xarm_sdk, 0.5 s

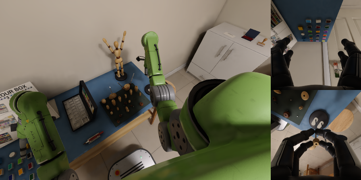R 522 -395 945, -10 -9 -99, 69 -72 0, 0, tips 19 -10 144, 18 5 143, -18 15 146, -18 -14 146. L 426 342 976, -5 58 -81, -100 -9 0, 125, tips 18 70 147, 18 -70 146, -18 -70 147, -18 70 147. Base. Head -29 54. Camera 96 -36 1517, 51 -28 -81, -49 -87 0
right.set_servo_cartesian([522.0, -395.4, 945.0, -179.8, 7.5, 43.9])
right.set_gripper_position(0)
right.move_thumb(18.8, -9.8, 143.9)
right.move_index(18.4, 5.4, 142.9)
right.move_middle(-18.4, 15.5, 146.4)
right.move_ring(-18.4, -14.5, 146.1)
left.set_servo_cartesian([426.4, 342.1, 975.7, -180.0, 35.8, -85.0])
left.set_gripper_position(840)
left.move_thumb(18.3, 70.3, 146.8)
left.move_index(18.4, -70.3, 146.4)
left.move_middle(-18.4, -70.2, 146.9)
left.move_ring(-18.4, 70.1, 146.9)
base.move(0.0, 0.0, 0.0)
head.move(-29.1, 54.4)

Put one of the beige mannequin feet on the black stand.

right.set_servo_cartesian([522.8, -395.2, 927.9, -180.1, 7.7, 41.4])
right.set_gripper_position(1)
right.move_thumb(18.8, -9.5, 143.5)
right.move_index(18.4, 4.8, 142.6)
right.move_middle(-18.4, 4.9, 142.6)
right.move_ring(-18.4, -5.4, 142.1)
left.set_servo_cartesian([426.7, 342.1, 975.5, -180.0, 35.8, -85.0])
left.set_gripper_position(838)
left.move_middle(-18.4, -70.1, 147.0)
base.move(0.0, 0.1, 0.0)
